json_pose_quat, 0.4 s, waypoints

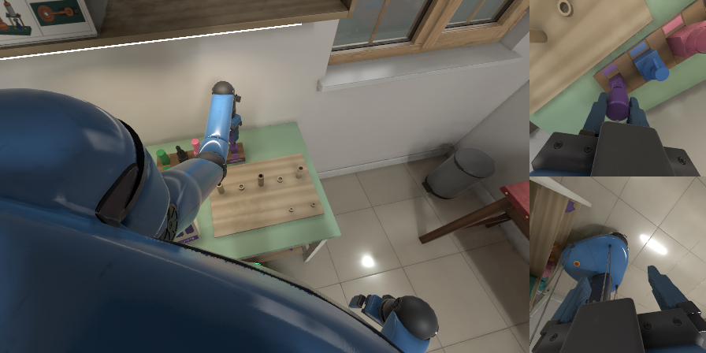R 230 -235 131, 0 0 -100, -8 -100 0, 94. L 577 482 144, -1 0 -100, 6 100 0, 35. Base. Head 30 59. Camera 89 34 891, 44 26 -86, 50 -87 0
{"right": {"position": [0.230, -0.235, 0.131], "rotation": [0.002, 0.999, -0.042, -0.001], "gripper": 0.094}, "left": {"position": [0.577, 0.482, 0.144], "rotation": [0.003, -0.031, -1.000, 0.001], "gripper": 0.035}, "base": [0.000, 0.000, 0.000], "head": [0.525, 1.036]}

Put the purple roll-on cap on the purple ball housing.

{"right": {"position": [0.230, -0.236, 0.131]}, "left": {"position": [0.576, 0.482, 0.142], "rotation": [0.001, -0.032, -1.000, 0.000], "gripper": 0.027}}
